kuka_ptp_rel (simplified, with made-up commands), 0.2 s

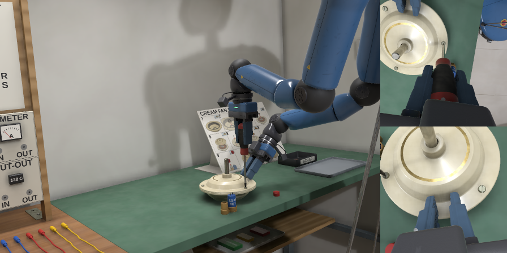R joints 4 3 73 43 -62 -80, 508 -111 64, 34 58 -74, 86 -51 0, 20. L joints -30 16 93 0 -109 -88, 467 -8 208, 0 0 -100, -88 48 0, 30. Torso joints 838. Base. Camera -80 1169 438, 53 -84 -14, -85 -53 -6

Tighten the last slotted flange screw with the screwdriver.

L: PTP_REL {A1 0.09, A2 -0.14, A3 0.20, A4 -0.11, A5 -0.04, A6 -25.91}
L: GRIP(0.3)
